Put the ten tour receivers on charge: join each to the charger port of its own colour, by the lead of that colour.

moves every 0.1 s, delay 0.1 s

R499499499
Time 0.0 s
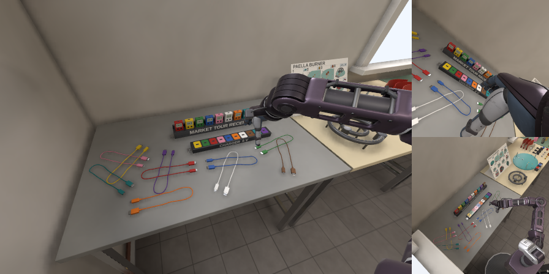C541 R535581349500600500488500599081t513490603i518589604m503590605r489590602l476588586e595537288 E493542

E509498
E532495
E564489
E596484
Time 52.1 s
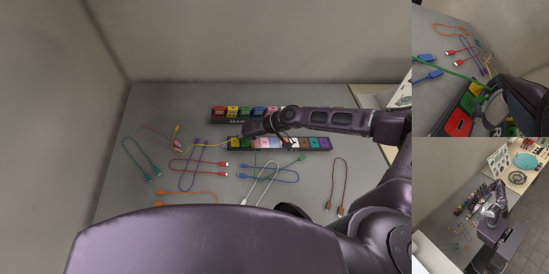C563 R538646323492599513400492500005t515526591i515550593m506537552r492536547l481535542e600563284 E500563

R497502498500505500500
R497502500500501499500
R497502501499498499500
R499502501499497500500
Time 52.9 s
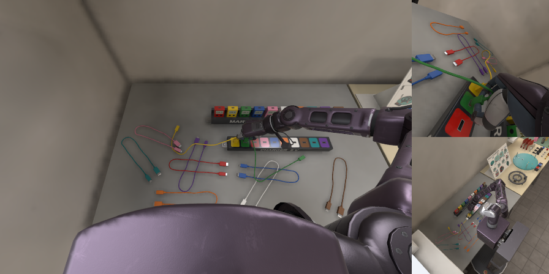C563 R537646324492599512400492502005t514526591i515550593m506537552r492536547l481535542e600563284 E500563

R499504499
hold
R499504499500500499500
hold
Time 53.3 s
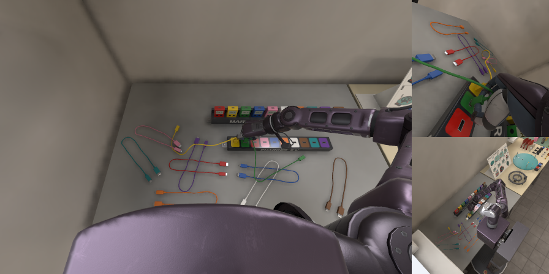C563 R537646324492599513400491502006t514526591i515550593m506537552r492536547l481535542e600563284 E500563

hold
R499503498t504525485i506477482
R498502497t504528481i506475478
Ri507474478
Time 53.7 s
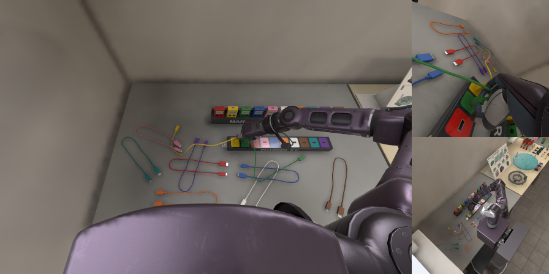C563 R537646324492599513400492502005t514526591i515550593m506537552r492536547l481535542e600563284 E500563

R498503496
hold
R498505496
R498506498499502500500
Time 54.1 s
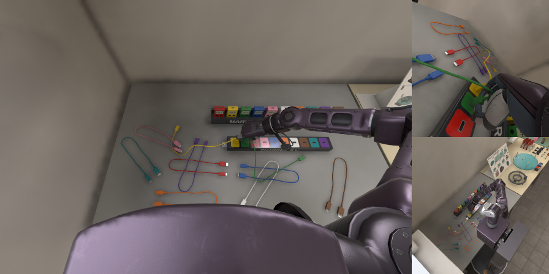C563 R537646323492599513400492502005t513526591i515550593m506537552r492536547l481535542e600562284 E500563

R499507498499503500500
R499508497499501500500
R499508496500498500500
R498509497499496499500
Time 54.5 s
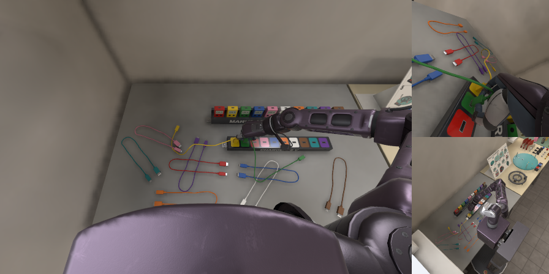C563 R537647323492599513400492505005t513526590i515551593m506537552r492536547l481535542e600563284 E500563

R498509499499495499500
R497508498499498499500
R497508497500501499500
R497508497500504499500
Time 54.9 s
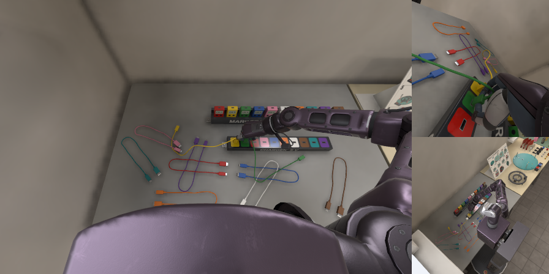C563 R537647323491599513400491501005t513526591i515550593m506537552r492536547l481535542e600564284 E500563

R498509498499504499500
R498509498499501498500
R498508498499497498500
hold
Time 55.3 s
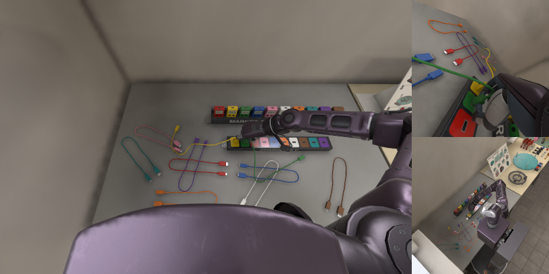C563 R537647323491599514401491505005t513526591i515551593m506537552r492536547l481535542e600564284 E500563

hold
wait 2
R497508496
R497508495t506529479i508472475
R497509496499502499500t506529478i508472474
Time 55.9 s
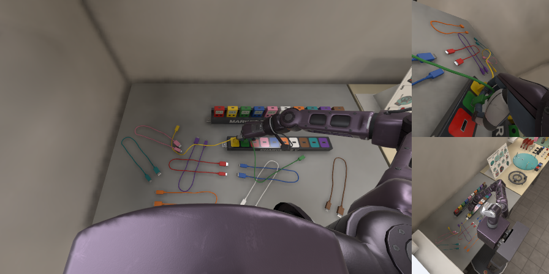C563 R537647323491599513400491503005t513526591i515551593m506537552r492536547l481535542e600564284 E500563

R497509498499504499500
R498509497499501498500
R498509496499496498500
R498509497499493498500
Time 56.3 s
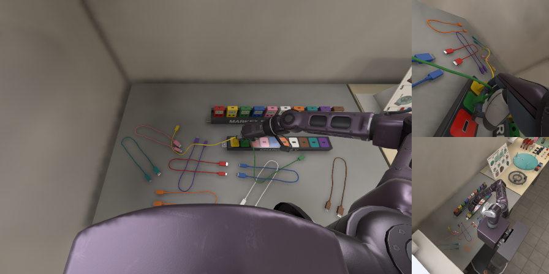C563 R537648323491599514401490506005t514527590i515551592m506537552r492536547l481535542e600564284 E500563

R497509498499493498500
R496509497499498498500
R495508495499503499500
R496508496499505498500
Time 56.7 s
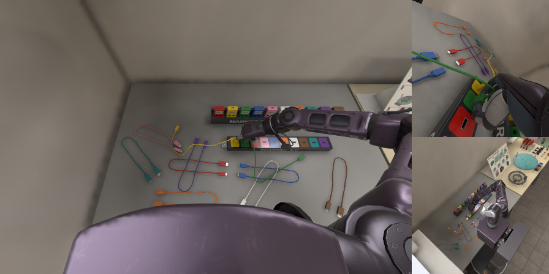C563 R537648323491599513400491500005t514527590i515551592m506537552r492536547l481535542e600565283 E500563

R497508498499505498500
R497508498500501498500
R497508498500497498500e496502505
R497508498499496498500
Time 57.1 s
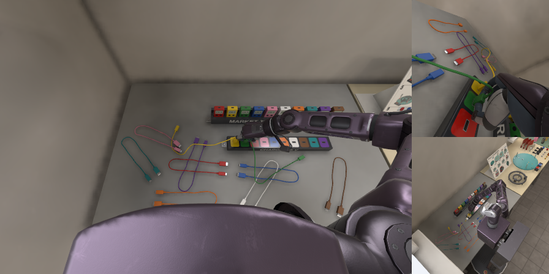C563 R537648323491599514401490506005t514527590i515551592m506537552r492536547l481535542e600565283 E500563

hold
hold
R497506497
R497504498
R497503498
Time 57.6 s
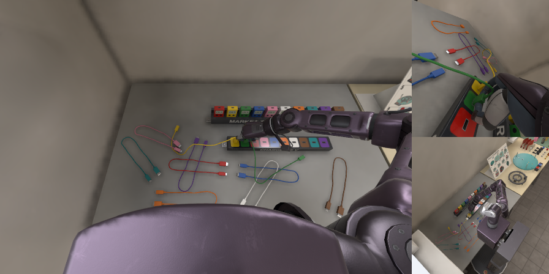C563 R537648323491599513400491503005t514527590i515551592m506537552r492536547l481535542e600564283 E500563

R498501498
hold
hold
Rt503524485i505476483
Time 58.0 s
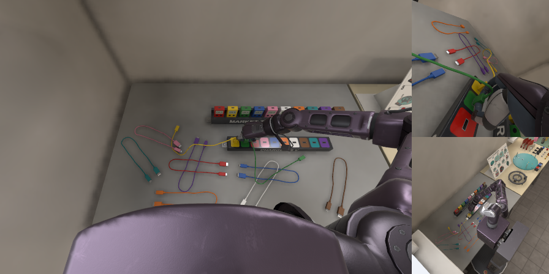C563 R538648323492599513400491503005t515527591i515551592m506537552r492536547l481535542e600564283 E500563

Rt501509496i502491496
R497501498t500499500i500501500
R498501498t500497500i499504500
Rt500495500i499506500
Rt500495500i499508500m500499504r500498502l501499503
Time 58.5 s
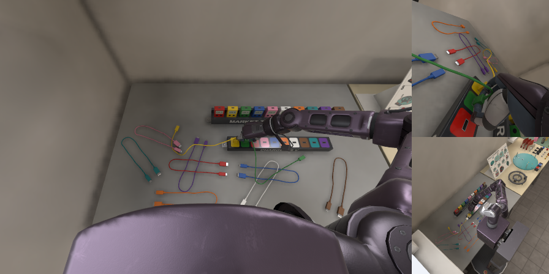C563 R538648323492599513400492502008t514524591i515552592m506537552r492536547l481535542e600564283 E500563

Rm500500506r500499502l500499502
Rt500500499i499508500m500501506r500498506l501498505
Rt500501500m499500505r500499503l500499502
Rt500502500i499508501m499499504
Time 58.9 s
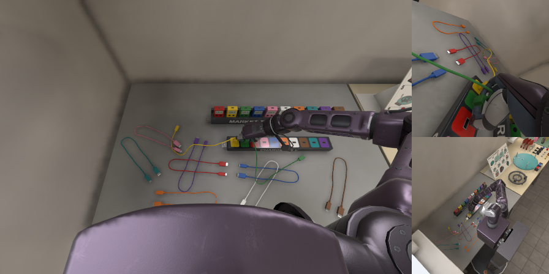C563 R538648322492599513400492502012t514521590i515554590m506538558r492534551l482533546e600564283 E500563

Rm500499503r500500502l500500501
Ri499508502
R497499499i499509502
Rm500500501r500500502l500500501
Rl500500501
Ri499508502r500500502l501500502
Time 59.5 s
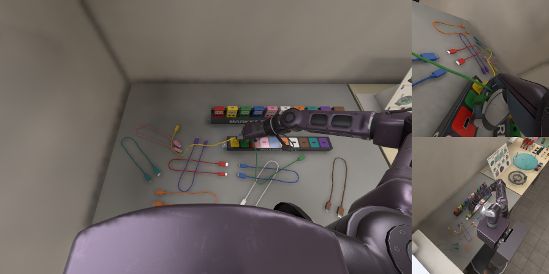C563 R538648322492599513400491502012t514522591i514556591m505536562r492534555l482533548e600564283 E500563

R496499499
R496497499
R496496499499500499500l500500501
R497494499495499499500
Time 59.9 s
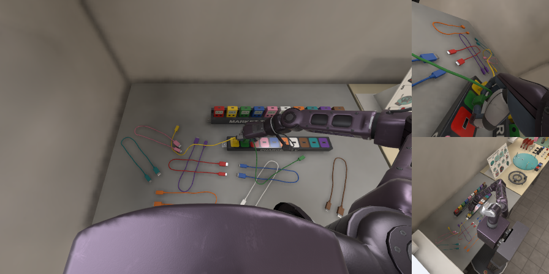C563 R538647322492599513400492502012t514522591i514558592m505536562r492534556l482533550e600563283 E500563

R497493500490498498500
R497490501488498498500i499505502
R498489501488499497500i500500501
R499491500492499498500i500498500
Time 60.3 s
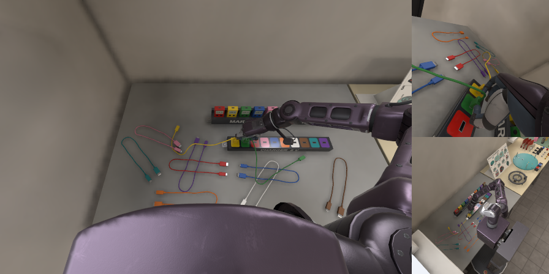C563 R538644322494600500400494501015t514522591i513563593m505536563r492534556l482533550e599562285 E500563

Ri501495499
Ri501495499
R499499499i501496499
Ri500498499
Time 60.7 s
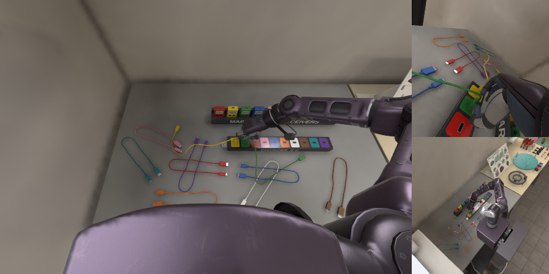C563 R538643322495600495400495501012t514522591i514558592m505536563r492534556l482533550e598560287 E500563

Rt500503500i500494500
R500500499i500495500
Rt500503500i501495500
Rt500503500i501494500
R499501499i501495500
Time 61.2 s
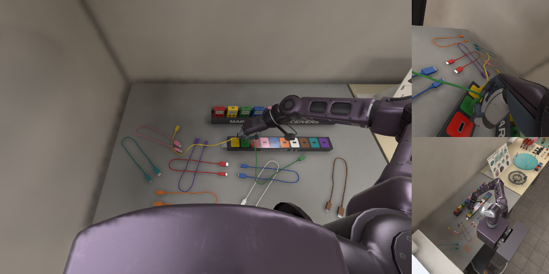C563 R538643322495600495400495501007t514525591i515552592m505536562r492534556l482533550e598560287 E500563

R499503499t500498499i500499499
R498504500t501505497i501494496m500500499r500500499l500500499
Rt502514493i503487492m500500497r500500497l500500498
R499504500t503522488i504481487
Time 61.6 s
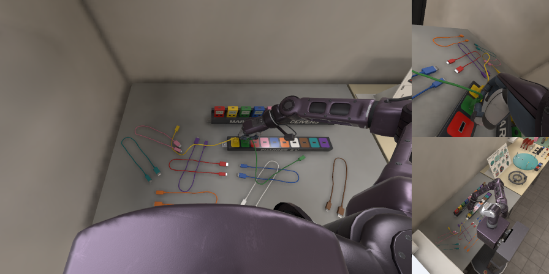C563 R538643322495600495400495501000t515528589i516546589m505536562r492534555l482533550e598561287 E500563

R499505499i504484489m500500497l501500498
R499507499i504483489m500500497r500500498l501501498
R499509499r500500498
R499509500t502517490i503484490m500500497r500500498l500500498
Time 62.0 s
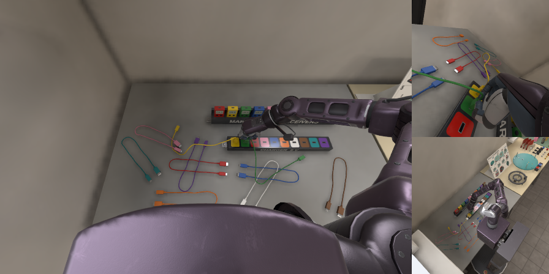C563 R538644322495600495400495501000t515530589i516545590m506536558r492534552l483533547e598562288 E500563

R500509500t502515492i503485491r500500498l500500498
Rt502513494i503487493m500500497r500500498
Rt501512495i502488494r500500498l500500498
Rt501511495i502490495r499500498
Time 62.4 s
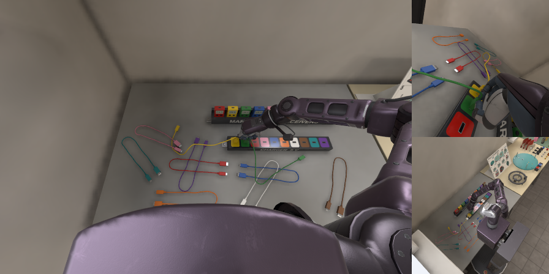C563 R538645323495600496400495501000t515530589i516545590m506536555r492534550l482534545e597562288 E500563

Rt501509497i501491496m500501499l500501498
Rt501508497i501492497m500501499
R500503498t500504499i500497499m500500501r500500501l500500501e500499500
R500501497t500497501i497504500m500500505r500501504l500499503e500497501
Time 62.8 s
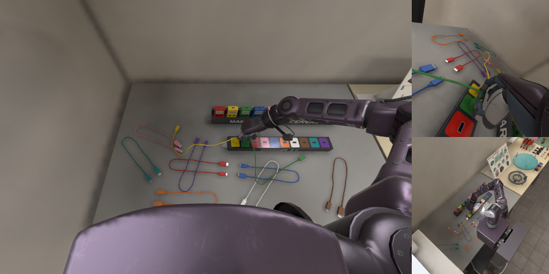C563 R538645323495600495400495501000t515530589i521544590m506537553r491534548l482534543e598562288 E500563

R500499498t500492503i495511501r500500504l500499506
R500498499t501491502i497512501m500500505
R500497500t500491502i497509501m500500505r500500502
R499497499t500493500r500500502
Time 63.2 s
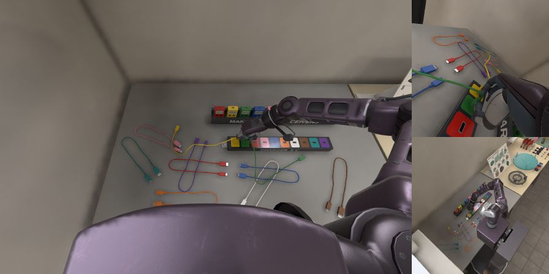C563 R538644322495600495400495501010t514524591i515555591m506537559r491534552l482533549e598561288 E500563

R499495500t500498500i499501500
R499493500t500501500r500500502l501500501
R499487500t500502500
R499479499
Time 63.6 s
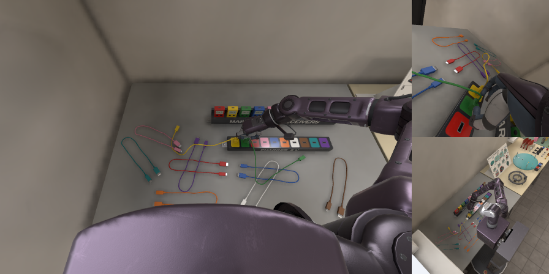C563 R538642322495600495400495501014t514520591i514557592m506537562r492534554l482533549e598560288 E500563

R498471495501500500500
R498468488502500500500
R498470479504500500500e515480481
R499475473504500500500e516483477
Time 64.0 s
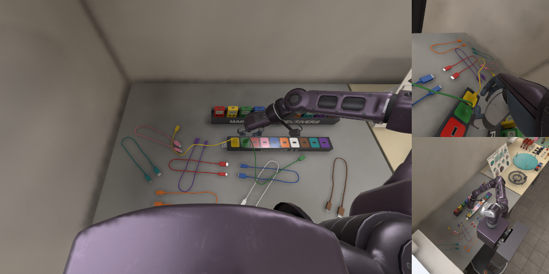C563 R538632320495600496400495501013t514521591i514557592m506537562r492534555l482533550e601554284 E500563

R499485479e511491483
Re505500491
R498499498
hold
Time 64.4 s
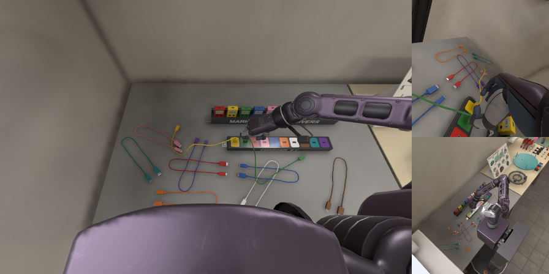C563 R537626313495600500400495501013t514521591i514557592m506537562r492534555l482533550e606550278 E500563

hold
R490507511499500500500i500499500
R480515523497500500500t500503499i501496499m500500499r500500499l500500499
R474524530496500500500t500500499i500499500m499500500r500500501l500499500
